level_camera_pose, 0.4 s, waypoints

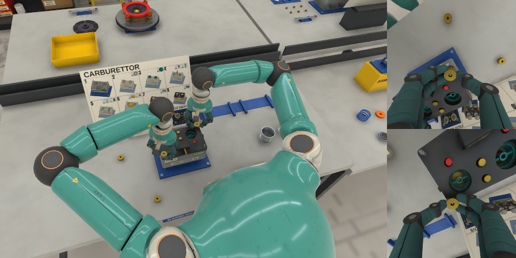R 61 801 627, 0 100 1, -99 0 15, 15, tips 0 -16 145, 12 17 146, -12 14 146. L -61 802 489, -1 100 -1, -96 -1 27, 14, tips 0 16 145, 12 -16 146, -12 -15 147. Base. Camera 932, 5 80 60, 100 -6 0
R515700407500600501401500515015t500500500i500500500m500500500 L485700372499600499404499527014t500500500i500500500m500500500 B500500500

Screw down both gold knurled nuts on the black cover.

R515700407500600501401500516000t500507497i500495498m500494498 L485700373499600499463501593000t500492497i500505498m500507498
